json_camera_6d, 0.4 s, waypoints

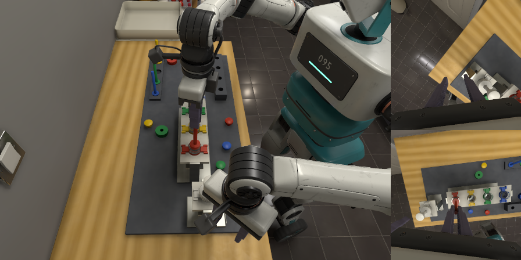R 0 -24 656, -2 61 79, 24 -76 60, 10. L 75 218 569, -2 61 79, -76 -53 39, 50. Base. Camera 777, 2 -61 -79
{"right": {"position": [0.000, -0.024, 0.656], "rotation": [-0.971, -0.199, 0.133, 0.239, -0.763, 0.600], "gripper": 0.010}, "left": {"position": [0.075, 0.218, 0.569], "rotation": [-0.654, 0.593, -0.470, -0.757, -0.525, 0.390], "gripper": 0.050}, "base": [0.000, 0.000, 0.000]}

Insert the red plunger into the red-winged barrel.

{"right": {"position": [0.000, 0.001, 0.687], "rotation": [-0.971, -0.199, 0.134, 0.239, -0.763, 0.601], "gripper": 0.000}, "left": {"position": [0.075, 0.218, 0.568], "rotation": [-0.654, 0.593, -0.470, -0.757, -0.525, 0.390], "gripper": 0.050}, "base": [-0.001, 0.000, 0.000]}
